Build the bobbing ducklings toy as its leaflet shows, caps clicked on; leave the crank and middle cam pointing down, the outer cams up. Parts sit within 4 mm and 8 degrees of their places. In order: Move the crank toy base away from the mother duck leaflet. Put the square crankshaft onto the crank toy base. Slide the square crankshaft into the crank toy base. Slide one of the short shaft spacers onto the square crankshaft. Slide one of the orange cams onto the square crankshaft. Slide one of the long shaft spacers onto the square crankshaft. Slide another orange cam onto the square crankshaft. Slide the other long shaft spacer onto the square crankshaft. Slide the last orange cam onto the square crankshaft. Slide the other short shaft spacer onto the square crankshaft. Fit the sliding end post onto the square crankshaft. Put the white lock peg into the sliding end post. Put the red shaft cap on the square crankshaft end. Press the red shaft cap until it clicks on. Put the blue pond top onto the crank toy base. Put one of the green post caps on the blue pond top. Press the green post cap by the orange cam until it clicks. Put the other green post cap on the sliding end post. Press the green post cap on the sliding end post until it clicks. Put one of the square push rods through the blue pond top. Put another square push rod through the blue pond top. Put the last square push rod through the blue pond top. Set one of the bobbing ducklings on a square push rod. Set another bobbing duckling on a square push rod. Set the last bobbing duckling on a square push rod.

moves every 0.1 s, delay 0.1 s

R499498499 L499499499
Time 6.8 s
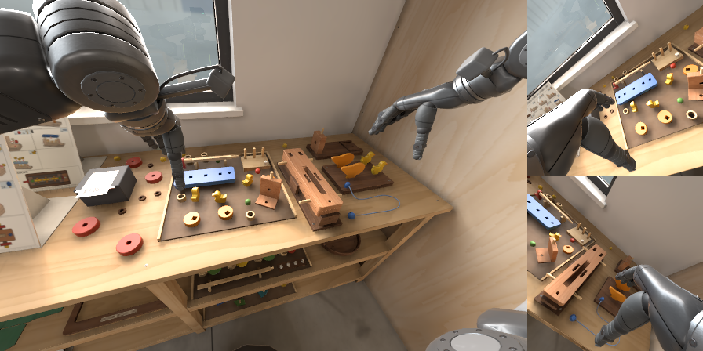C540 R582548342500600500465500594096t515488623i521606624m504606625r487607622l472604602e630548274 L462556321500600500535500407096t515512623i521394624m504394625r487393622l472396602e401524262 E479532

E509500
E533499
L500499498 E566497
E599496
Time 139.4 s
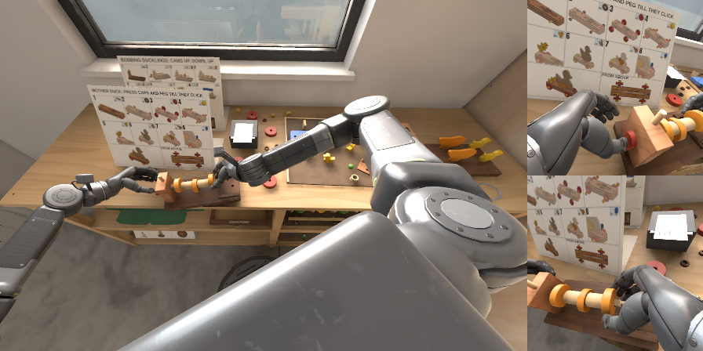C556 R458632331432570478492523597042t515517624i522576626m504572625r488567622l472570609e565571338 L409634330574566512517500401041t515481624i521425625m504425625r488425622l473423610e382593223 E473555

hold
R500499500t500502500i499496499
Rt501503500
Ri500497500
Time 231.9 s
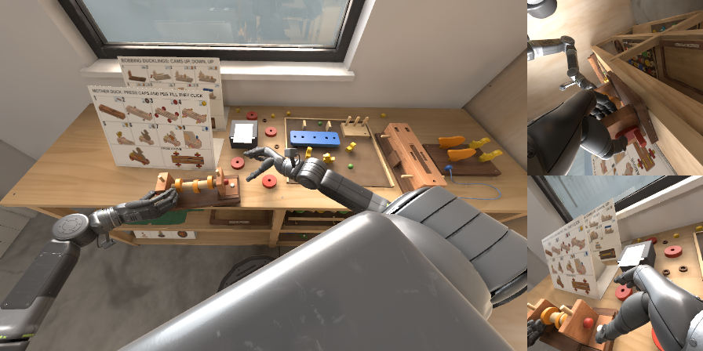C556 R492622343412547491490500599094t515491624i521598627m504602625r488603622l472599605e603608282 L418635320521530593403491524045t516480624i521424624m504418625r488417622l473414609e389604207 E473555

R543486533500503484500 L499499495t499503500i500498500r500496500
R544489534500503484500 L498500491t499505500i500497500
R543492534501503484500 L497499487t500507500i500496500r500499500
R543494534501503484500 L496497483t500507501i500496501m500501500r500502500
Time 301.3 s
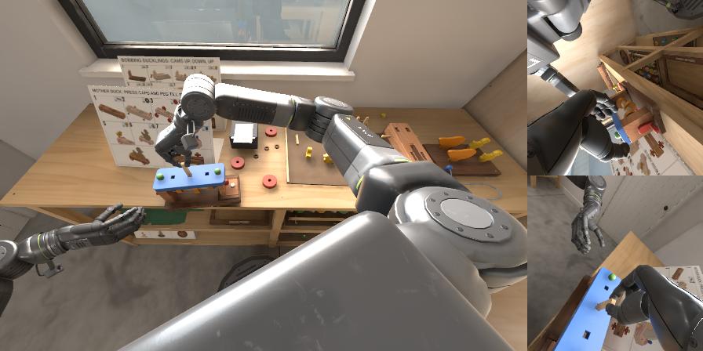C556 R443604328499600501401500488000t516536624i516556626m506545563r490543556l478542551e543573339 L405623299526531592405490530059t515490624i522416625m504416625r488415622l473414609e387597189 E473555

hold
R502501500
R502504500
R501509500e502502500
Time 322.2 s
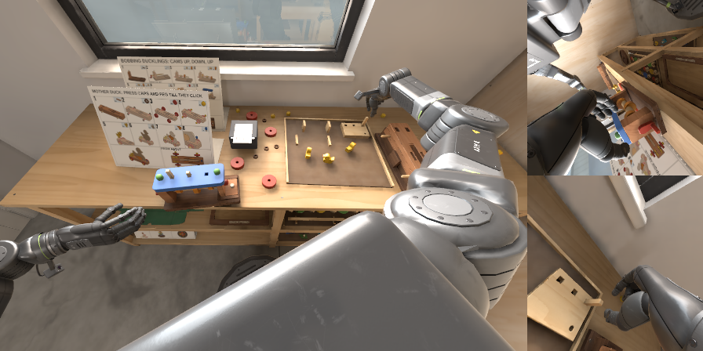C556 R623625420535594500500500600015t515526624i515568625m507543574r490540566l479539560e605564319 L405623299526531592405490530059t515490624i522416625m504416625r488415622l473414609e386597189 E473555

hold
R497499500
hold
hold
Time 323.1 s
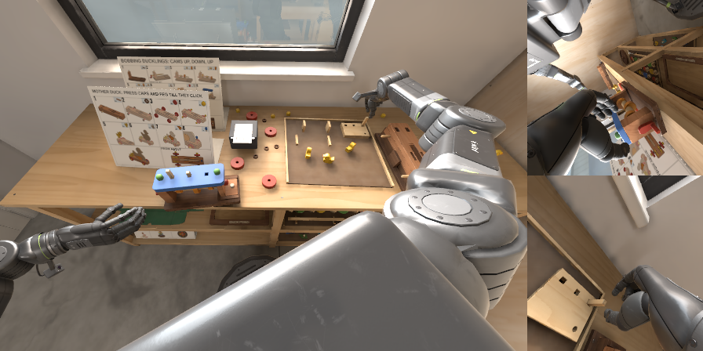C556 R623628420534594499503500600015t515526624i515568625m507543574r490540566l479539560e604566319 L405623299526531592405490530059t515490624i522416625m504416625r488415622l473414609e386597189 E473555

R500512499500502500500
R499508499t500503500i500498500
R499504499t500505500i500495500
R500502499t500505500
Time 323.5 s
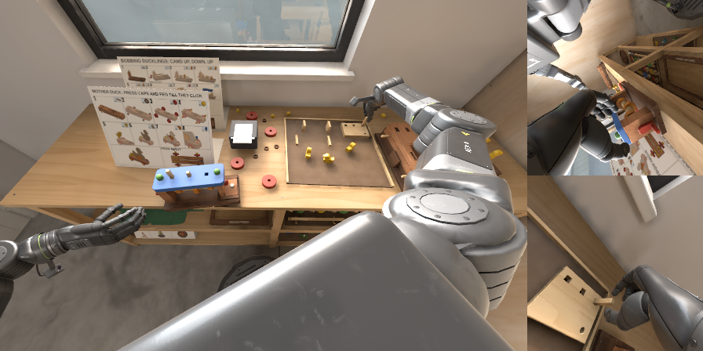C556 R623632419534594499504500600012t515528624i515566625m507543574r490540566l479539560e603567320 L405623299526531592405490530059t515490624i522416625m504416625r488415622l473414609e386597189 E473555

Rt500505500i500495500
R499499500t500504500i500495500
Rt500504500i500495500
Rt500504500i501495500
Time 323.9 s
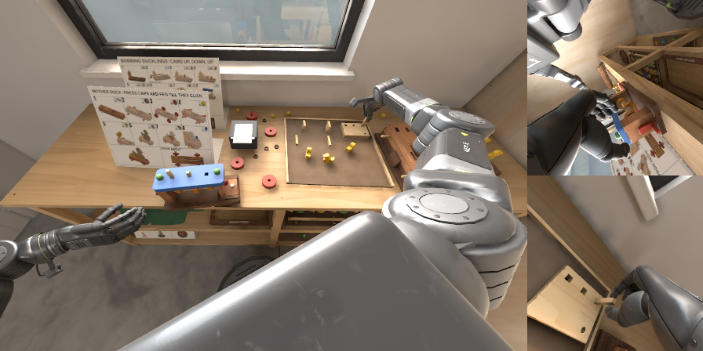C556 R623633419534594499504500600003t515533624i516560626m507543574r490540566l479539560e603568320 L405623299526531592405490530059t515490624i522416625m504416625r488415622l473414609e386597189 E473555

Rt500504500i501495500
Rt500505500i501495500
Rt500503499i500497499
Rt501507497i501493497m500500498r500500498l500500498
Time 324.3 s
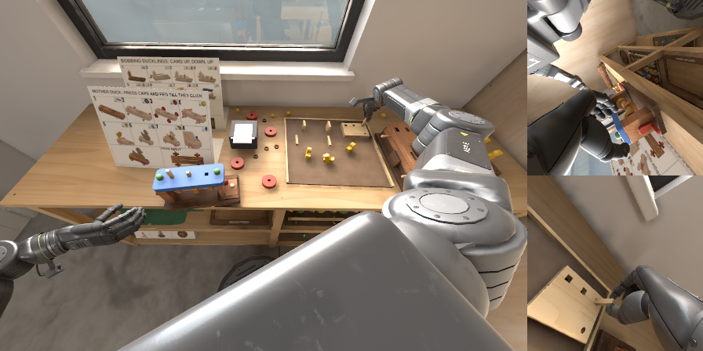C556 R623633419534594499504500600000t515535625i516557626m507543574r490540566l479539560e603568320 L405623299526531592405490530059t515490624i522416625m504416625r488415622l473414609e386597189 E473555

Rt501511496i501489495m500500497r500500497
R499498499i502489496l501500497
R499495499i502489496m500500497r500500497
R498490500t501511496m500500497r500500497l501501497
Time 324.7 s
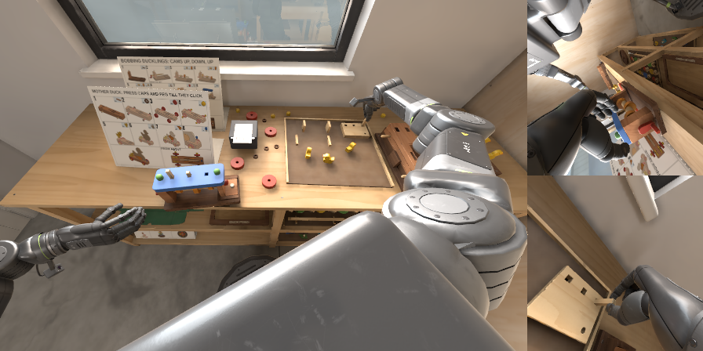C556 R623632419534594499504500600000t515536624i516556625m507544571r490540563l479539557e603567320 L405623299526531592405490530059t515490624i522416625m504416625r488415622l473414609e386597189 E473555

R494483501m500500497
R485477502m500500497r500500497l500500498
R473473502m500500497r500501497l500500498
R462473501e502489501
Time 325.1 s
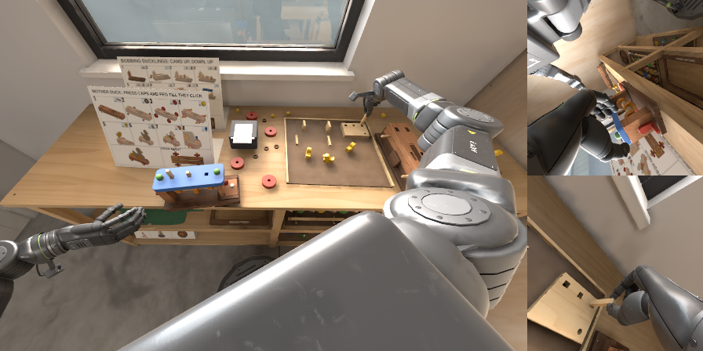C556 R617624420534594499504500600000t515536624i516556625m507544568r490540559l479540554e604565319 L405622299526531592405490530059t515490624i522416625m504416625r488415622l473414609e386597189 E473555

R453474499500499500500m500500497r500501498l500501498
R448477495500496500500
R447480490500493500500m500500497r500501498l500501498
R449483487499490500500
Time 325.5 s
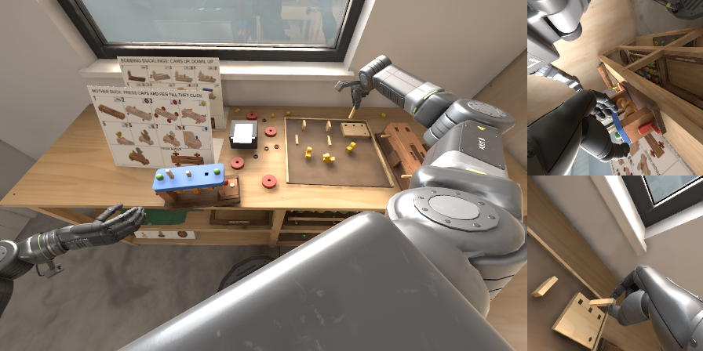C556 R600616419534594500501499600000t515536624i516556625m507544565r490541558l479541552e605562319 L405622299526531592405490530059t515490624i522416625m504416625r488415622l473414609e386597189 E473555

R450484484499487500500
R449485483499484500500t502511497m500501499r499501499l500501499
R449487481500481500500
R448487479499480500500
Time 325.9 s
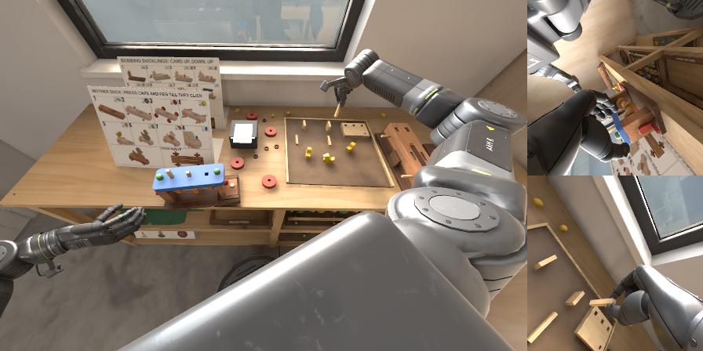C556 R580610413534594507481500598000t515536624i516556625m507544563r490542556l478542551e607560318 L405622299526531592405490530059t515490624i522416625m504416625r488415622l473414609e386597189 E473555

R450488478499481500500
R448488477499481500500e500495501
R449489477499481500500
R449489476500481501500
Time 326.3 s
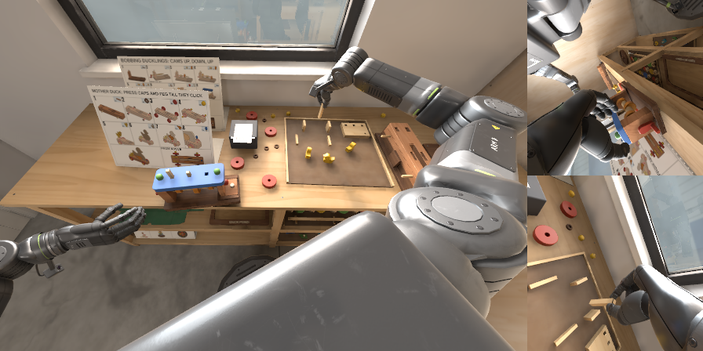C556 R559605404531594515455501589000t515536624i516556625m507545563r490542556l478542551e608559317 L405622299526531592405490530059t515490624i522416625m504416625r488415622l473414609e386596189 E473555

R449490475499482501500
R450491474499482500500
R451491474499482500500
R450491473500482500500
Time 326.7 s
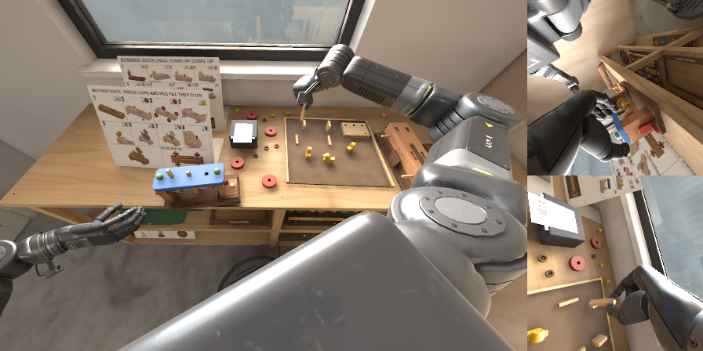C556 R538601394526594522434501575000t515536624i516556625m507545563r490542556l478542551e606559320 L405622299526531592405490530059t515490624i522416625m504416625r488415622l473414609e386596189 E473555

R450491472500482500500
R451492471499482500500
R452493471499482500500
R452494471500482500500e480503514
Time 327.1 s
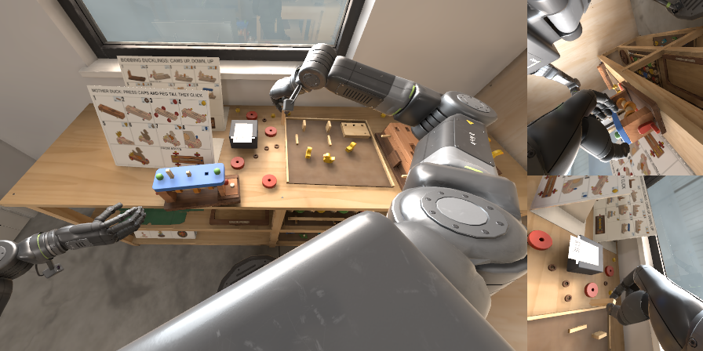C556 R515598382520594528415502553000t515536624i516556625m507545563r490542556l478542551e598562326 L405622299526531592405490530059t515490624i522416625m504416625r488415622l473414609e386596189 E473555

R452495470500482500500e477502515
R453495469499482500500e476502515
R454496468499481500500
R455496467499480501500
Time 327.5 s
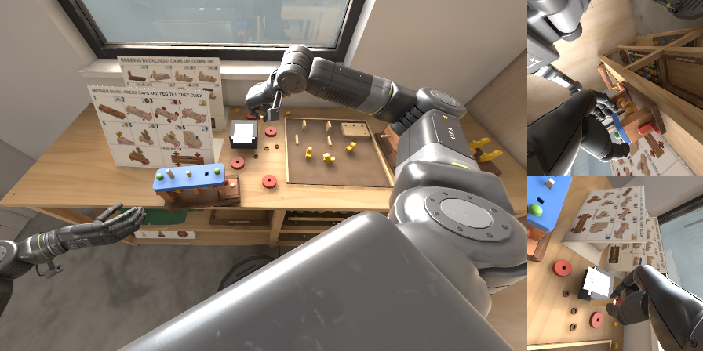C556 R498596371513594532405502532000t515536624i516556625m507545563r490542556l478542551e591562330 L405622299526531592405490530059t515490624i522416625m504416625r488415622l473414609e386597189 E473555

R457497468500480500500
R458497467500481500500
R459498466500482500500
R460500465499485501500
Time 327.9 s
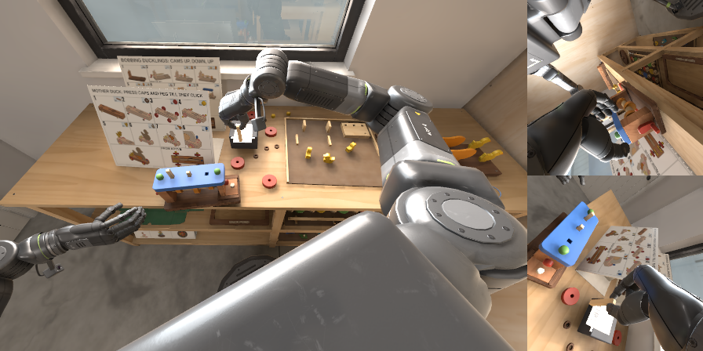C556 R478595356503594534400503502000t515536624i516556625m507545563r490542556l478542551e576565337 L405622299526531592405490530059t515490624i522416625m504416625r488415622l473414609e386597189 E473555

R462502464499489500500
R463504461500492500500e464503508
R467506460
R473507462500498501500
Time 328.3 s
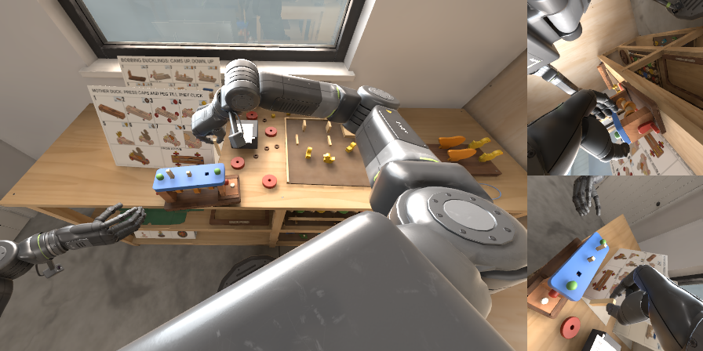C556 R464597342499594534401503490000t515536624i516556625m507545563r490542556l478542551e565567340 L405622299526531592405490530059t515490624i522416625m504416625r488415622l473414609e386597189 E473555

R480508467
R488507475
R495505484
R499502492
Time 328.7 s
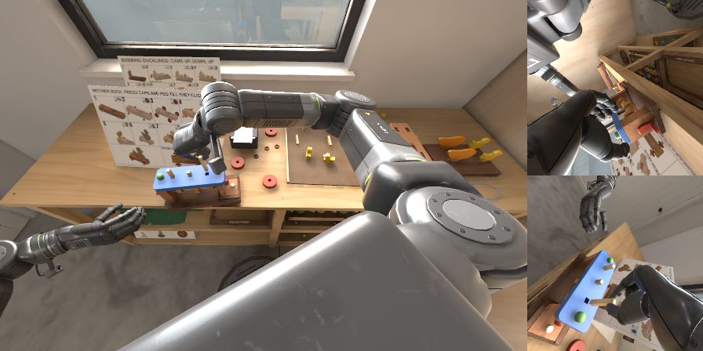C556 R456600330499594534401502489000t515536624i516556625m507545563r490542556l478542551e554569341 L405623299526531592405490530059t515490624i522416625m504416625r488415622l473414609e387597189 E473555

R500501496
hold
R501499500
hold
hold
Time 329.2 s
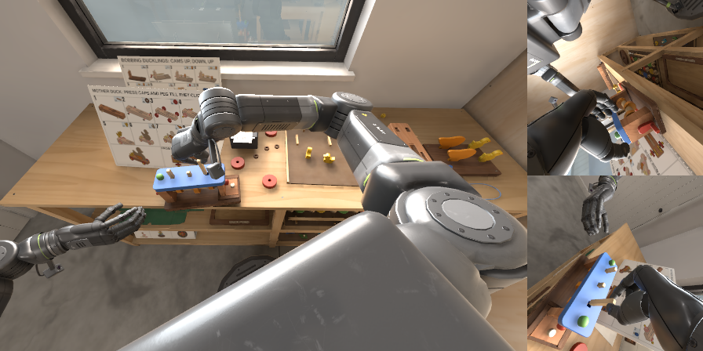C556 R456600329498594534401502489000t515536624i516556625m507545563r490542556l478542551e553570340 L405623299526531592405490530059t515490624i522416625m504416625r488415622l473414609e386597189 E473555

hold
R502500500
R504500501
hold
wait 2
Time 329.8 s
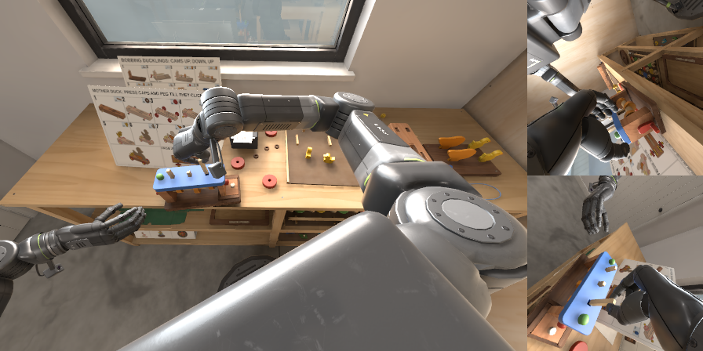C556 R456601329498594534401502489000t515536624i516556625m507545563r490542556l478542551e554570340 L405623299526531592405490530059t515490624i522416625m504416625r488415622l473414609e386597189 E473555

R501500500500501501500
R501501500500501502500
R502503501500501502500
R502504501499500502500
R502505501
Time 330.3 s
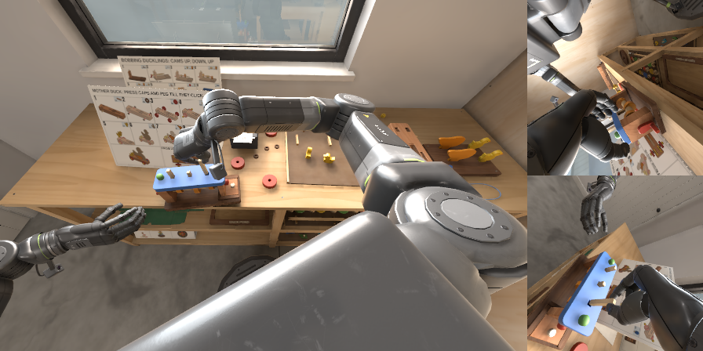C556 R456601329497594534400500490000t515536624i516556625m507545563r490542556l478542551e555571340 L405623299526531592405490530059t515490624i522416625m504416625r488415622l473414609e386597189 E473555

R502505501500500501500
R502504500
R501503500
hold
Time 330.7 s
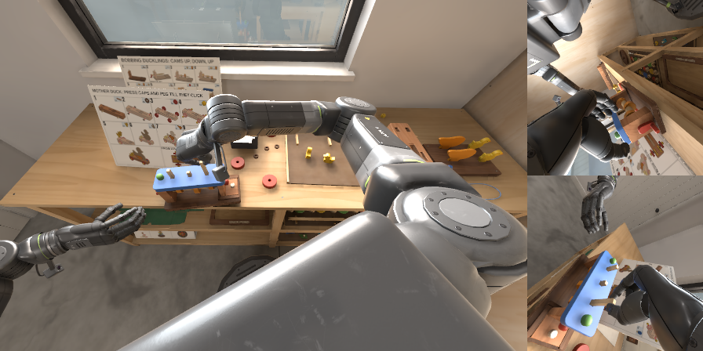C556 R457603329496594533400499490000t515536624i516556625m507545563r490542556l478542551e556573339 L405623299526531592405490530059t515490624i522416625m504416625r488415622l473414609e386597189 E473555

R501500500
hold
hold
R501501500
R501504500499500500500
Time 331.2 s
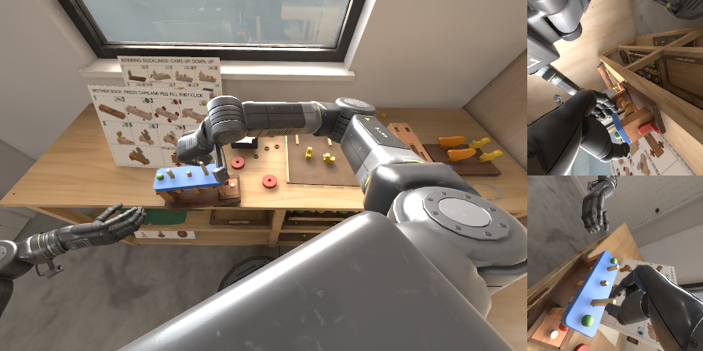C556 R457604329496594533400499490000t515536624i516556625m507545563r490542556l478542551e556573339 L405623299526531592405490530059t515490624i522416625m504416625r488415622l473414609e386597189 E473555

R501508500499500499500t503511496r500501500
R501511501499500499500t502508497i501492497
R501512501499500499500t500503499i500497499r500501500
R501510500t499500500i500501500r500499500
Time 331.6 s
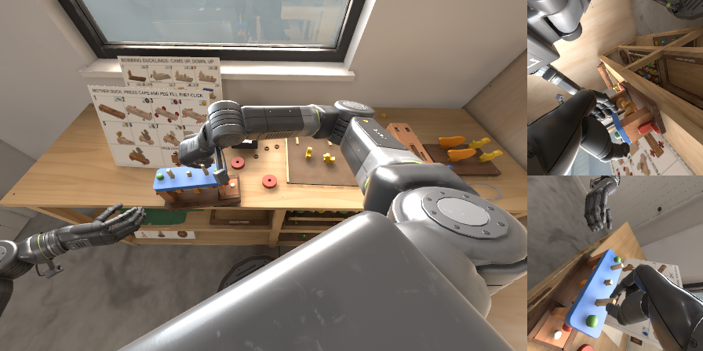C556 R457609329497595532400500490000t516536624i516557625m507545563r490543556l478542551e556575339 L405623299526531592405490530059t515490624i522416625m504416625r488415622l473414609e386597189 E473555

R501506500499500500500t499499500i500501500r500499500
Rt500498500i500502500
R502498500t500497500i500502500
R502494500t500494500i499506500m500500502r500500501l500499501
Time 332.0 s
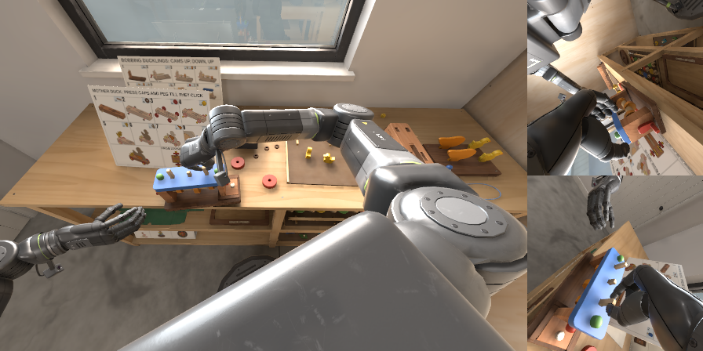C556 R457610329497595531400500490002t515534624i516559625m507545563r490542556l478542550e556576338 L405623299526531592405490530059t515490624i522416625m504416625r488415622l473414609e386597189 E473555

R500488501i499506500r500499502l501497503
R499484502m500499507r500499506l500499504
R498483502m500499504r500499504l501498504
R499485502m499499507l501499505
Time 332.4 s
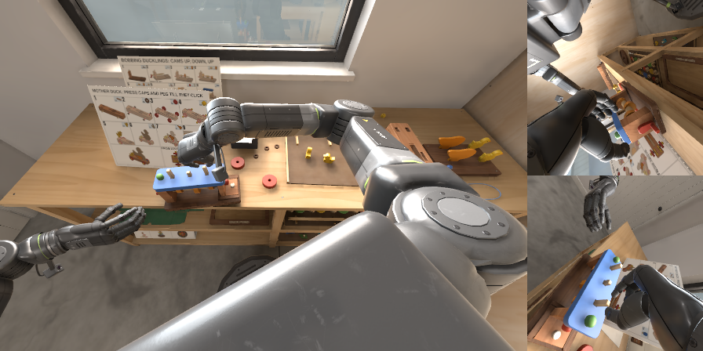C556 R456605330497595531400500490010t515529624i515565625m507544568r490541560l478540554e555573339 L405623299526531592405490530059t515490624i522416625m504416625r488415622l473414609e386597189 E473555

R500491501m499500505r500499505l501499504
Rm499500505l500500504
Rm500500502l500500502
Rm500500502r500500502
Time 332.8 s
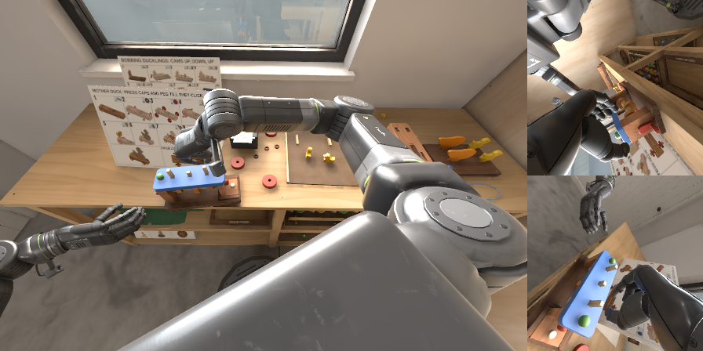C556 R456603330497595531400500490011t515529624i515565625m506543573r490540565l478539559e554572340 L405623299526531592405490530059t515490624i522416625m504416625r488415622l473414609e386597189 E473555

hold
Rt500499501i500502501
Rt500490502i500512502m499501511
Rt500476502i502525502m499513533
Rt500466499i505533499m498542547
Rt500468497i507528497m500555540
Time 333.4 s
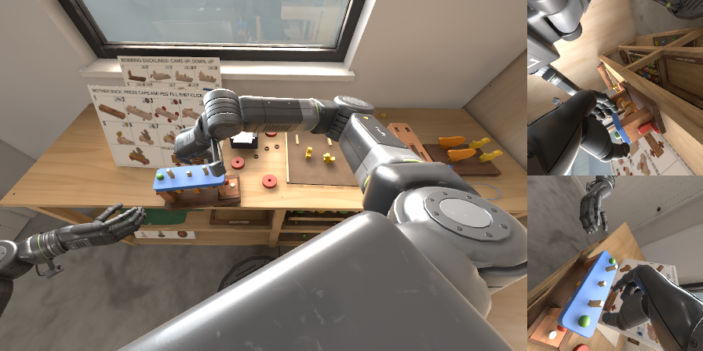C556 R456603330497595531400500490036t515514627i516583628m505547596r490540566l479539559e554572340 L405623299526531592405490530059t515490624i522416625m504416625r488415622l473414609e386597189 E473555

Ri505517496m501546518
Ri504507498m502529503
hold
hold
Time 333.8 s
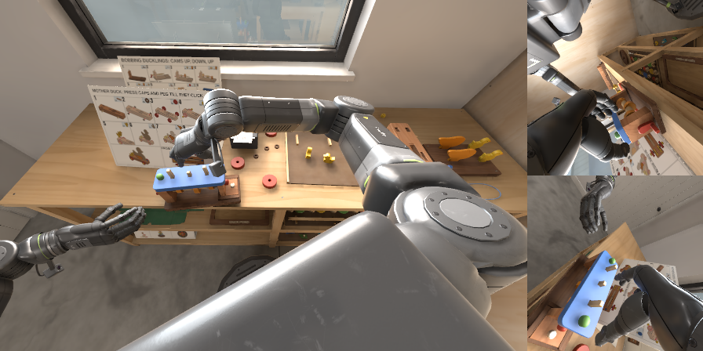C556 R456603330497595531400500490096t515488623i523605625m506604625r490540566l479539559e554572340 L405623299526531592405490530059t515490624i522416625m504416625r488415622l473414609e386597189 E473555

hold
hold
R504495501499501500500t500510501i500494501m500494500
R509490504497502500500t500516501i500489501m500488500
R518484508494503501500t500515501i500488501m500488500
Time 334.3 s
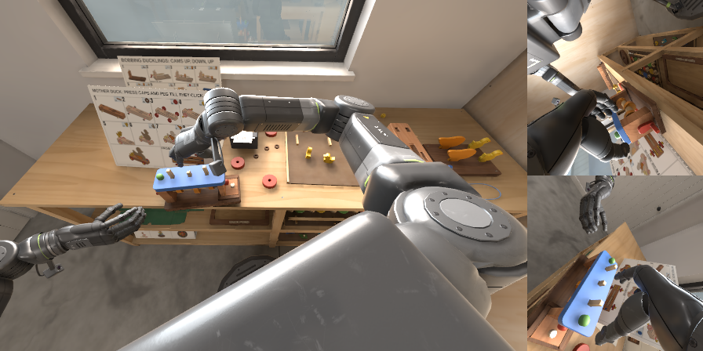C556 R457601331498596529400500492089t515496624i523600626m506600625r490540566l479539559e556571340 L405623299526531592405490530059t515490624i522416625m504416625r488415622l473414609e387597189 E473555

R527481513492503501500t500513500i500489500m500488500
R537482518491504501500t500513500i500489500m500488500e539486497
R544486522490504501500t500514500i500489500m500488500e546489492
R548495523490504500500t500514500i500489500m500488500e550494487
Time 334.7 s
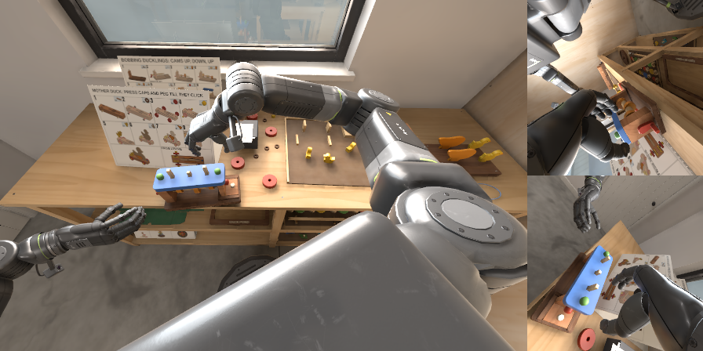C556 R470595337497598518400498497057t515513624i523585626m506585625r490540566l479539559e571567338 L405622299526531592405490530059t515490624i522416625m504416625r488415622l473414609e386597189 E473555

R550501523491504500500t500510500i500489500m500488500e549496483
R550508523492504500500t500502500i500489500m500489500e548497480
R549510524492504501500t500501500i500495500m500495500e544496478
R549514524492504500500t500498500i500499500m500499500
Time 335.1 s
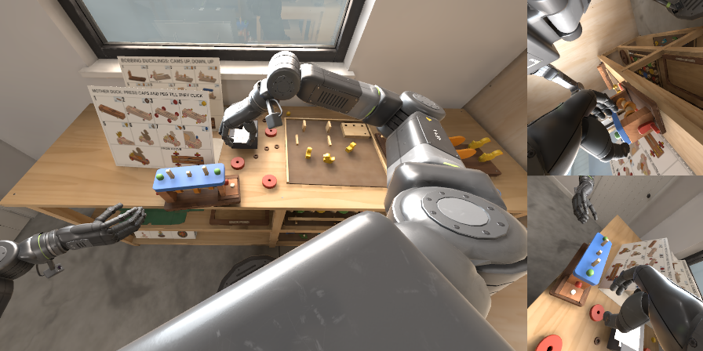C556 R490597346497600506400497503037t515520624i523573626m506572625r490540566l479539559e590566330 L405623299526531592405490530059t515490624i522416625m504416625r488415622l473414609e386597189 E473555

R548515523493503500500t501505499i500498499m500499499r500500499
R547518523493503500500t500501500i500497500m500498500r500501500
R547519522493503500500t500501500i500498500m500499500
R546521522493503500500t500505500i500497500m500497500r500500499l500500499
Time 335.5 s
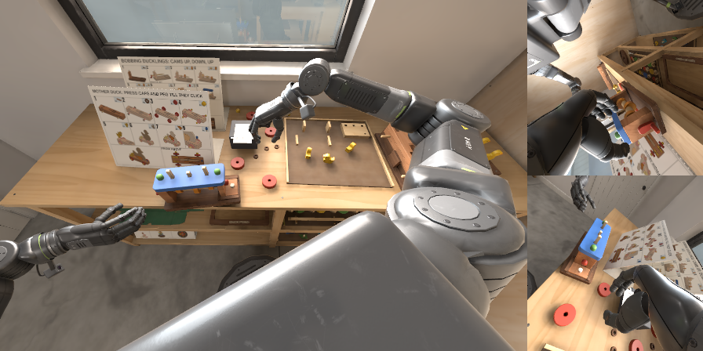C556 R509604355497600496400497507034t515522624i523571625m506571625r490541566l479539559e603564322 L405623299526531592405490530059t515490624i522416625m504416625r488415622l473414609e386597189 E473555

R545522522493503500500t500501500i500499500m500499500r500499500l500500501
R544523522493503500500i501500500
R544524521493503500500i500501500m500501500r500500501
R542526520493503500500
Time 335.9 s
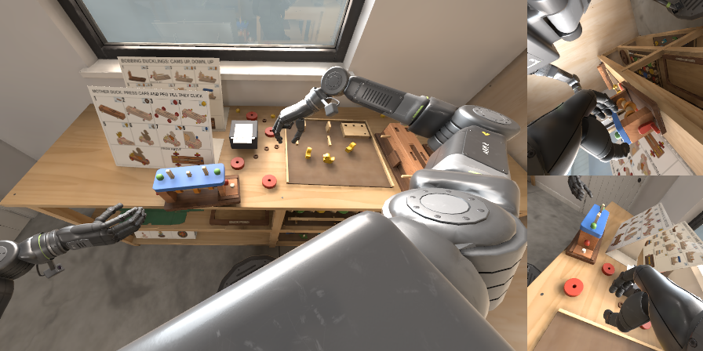C556 R525613363496599487401497512031t515524624i524570625m506570625r490540566l478539560e607563317 L405623299526531592405490530059t515490624i522416625m504416625r488415622l473414609e386597189 E473555

R542528520493504500500
R540530520492504500500
R538531519491504500500
R531530516491504500500e490511507
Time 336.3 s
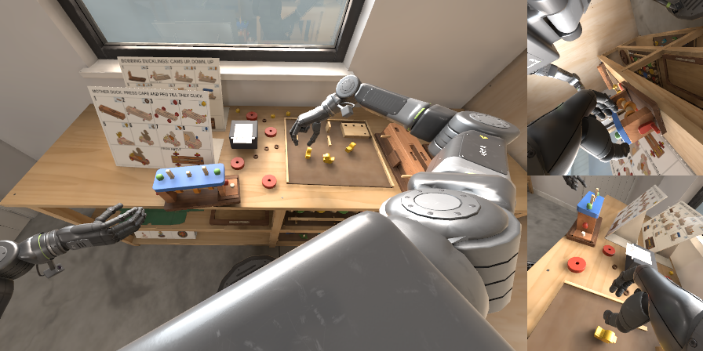C556 R542624371494597477401498517032t515523624i523571625m506571625r490540566l478539560e608565316 L405623299526531592405490530059t515490624i522416625m504416625r488415622l473414609e386597189 E473555

R524525512492503500500e489509508
R515517508495502500500
R508510504497502500500
R503504501
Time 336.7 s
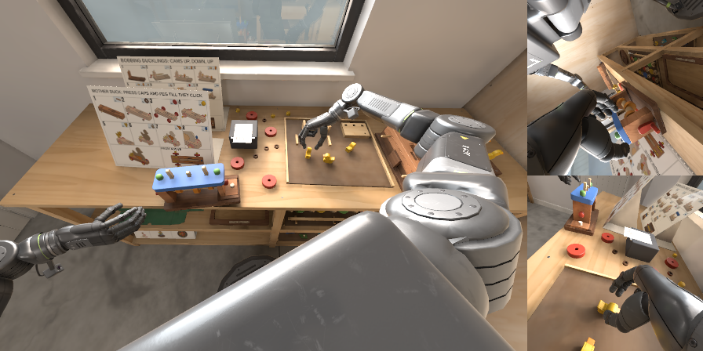C556 R551634375492594467402499522032t515523624i523571625m506571625r490540566l478539560e604570319 L405622298526531592405490530059t515490624i522416625m504416625r488415622l473414609e386597189 E473555

R501500500
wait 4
R499499500
R498499500
hold
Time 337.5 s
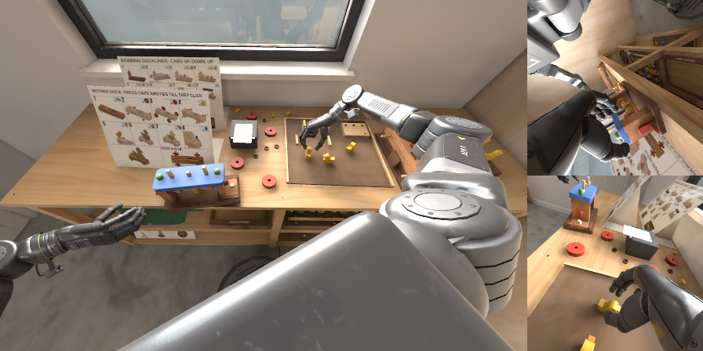C556 R552634375492594467402500522032t515523624i523571625m506571625r490540566l478539560e604570319 L405622299526531592405490530059t515490624i522416625m504416625r488415622l473414609e386597189 E473555

hold
R499499499
hold
R500500499
R500504500
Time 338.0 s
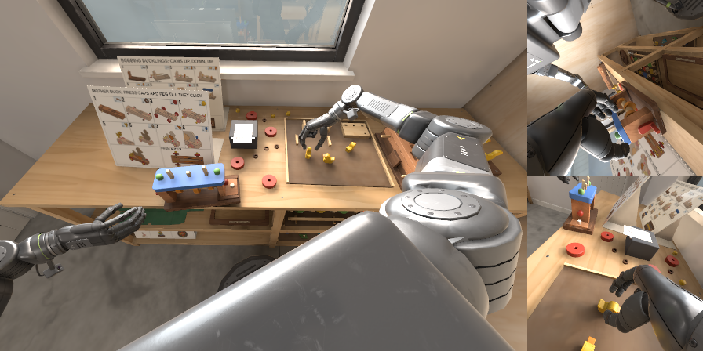C556 R551634375492594467402500522032t515523624i523571625m506571625r490540566l478539560e604570319 L405622299526531592405490530059t515490624i522416625m504416625r488415622l473414609e386597189 E473555

R500510500
R499516500
R499519500499499499500
R499516500
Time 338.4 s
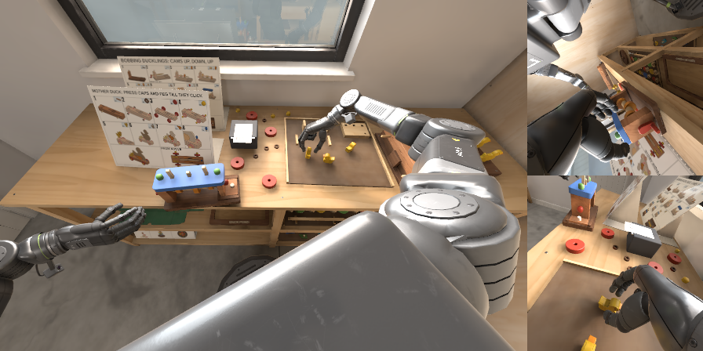C556 R551639375492594467402500522032t515523624i523571625m506571625r490540566l478539560e603572319 L405622299526531592405490530059t515490624i522416625m504416625r488415622l473414609e386597189 E473555

R499511500t500502500i500498500m500498500
R500506500t500504500i500495500m500496500
R500503500t500504500m500496500
Rt500504500i500495500m500496500
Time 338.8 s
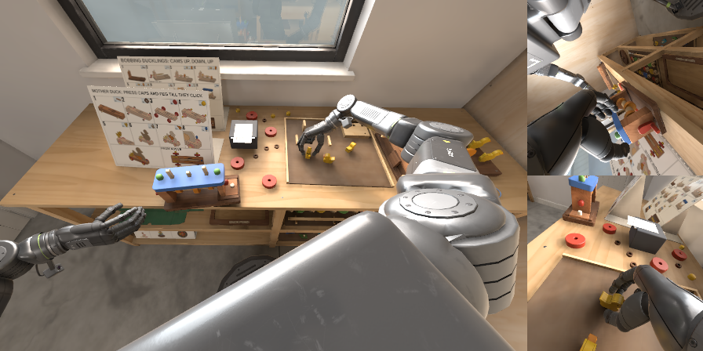C556 R551644375493594466402501521027t515525624i523568625m506568625r490540566l478539560e600575320 L405622299526531592405490530059t515490624i522416625m504416625r488415622l473414609e386597189 E473555

Rt500504500i500495500m500496500
Ri500495500m500496500
Rt500503500i500495500m500496500
Rt500503500i500495500m500495500
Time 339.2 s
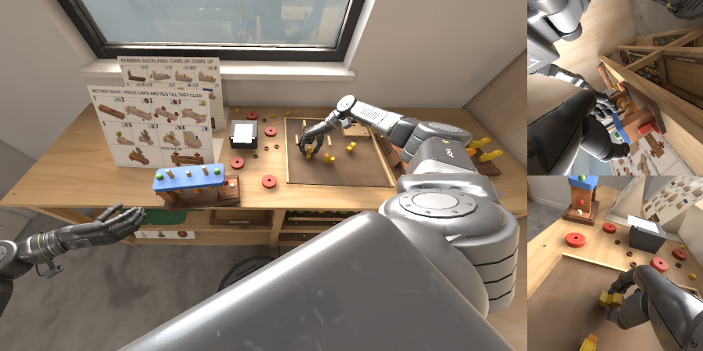C556 R551644375493594466402501521018t515530624i523562625m506563625r490540566l478539560e600575320 L405622299526531592405490530059t515490624i522416625m504416625r488415622l473414609e386597189 E473555

Rt500504500i500495500m500495500
Rt500499500i500499500m500498500
R500500500t500505499i500498499m500499499r500500499l501500499
Rt501511497i499496498m500497498r500500497l501500497
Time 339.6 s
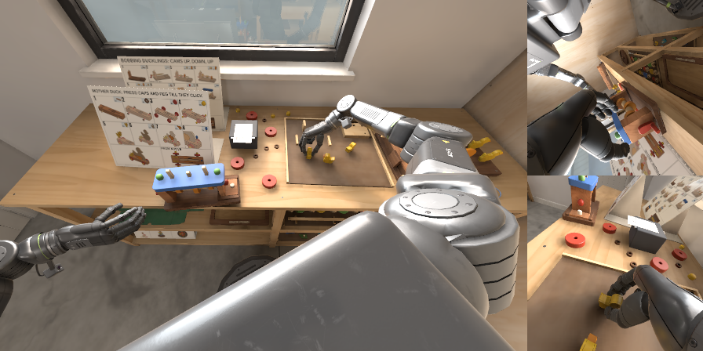C556 R551644375493594466402501521015t515529625i524559626m506560626r490540566l478539560e600575320 L405622299526531592405490530059t515490624i522416625m504416625r488415622l473414609e386597189 E473555

Rt501516495i499494497m499495497
Rr500500497
R499499499i499492498m499494498r500500497l501500497
R499497499t501513496
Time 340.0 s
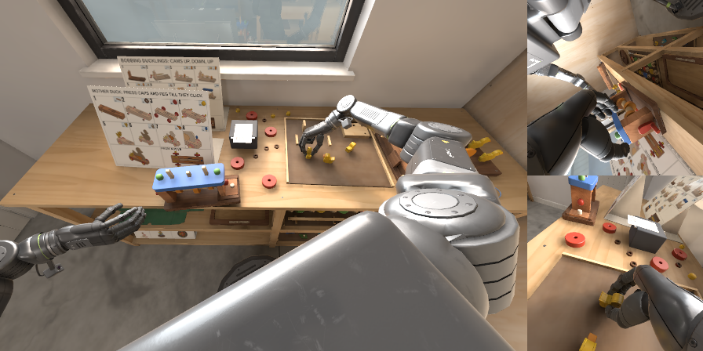C556 R551644375493594466402501521013t515532624i524559625m506561625r490540563l479539557e600575320 L405622299526531592405490530059t515490624i522416625m504416625r488415622l473414609e386597189 E473555

R499493500501501500500r500500497
R496486502501503500500m500493497r500500497l500500498
R490480505500505500500
R479474508500509500500r500501497l500500498
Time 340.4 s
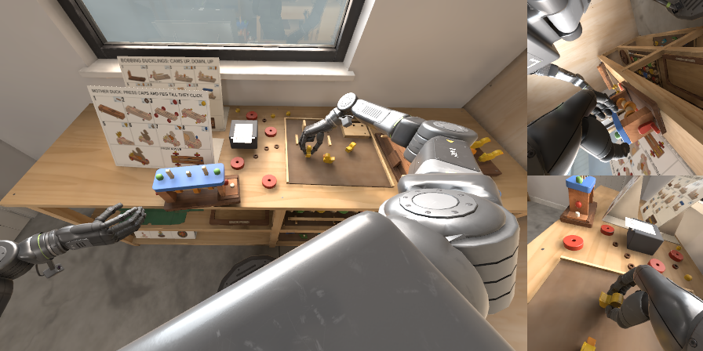C556 R550640376492594467403500525012t515532624i524559626m506560625r491540559l479539554e601573320 L405622299526531592405490530059t515490624i522416625m504416625r488415622l473414609e386597189 E473555

R469470509500513500500
R460470507500515500500
R455471505500516500500r499501499l500501499
R451473500501515500500
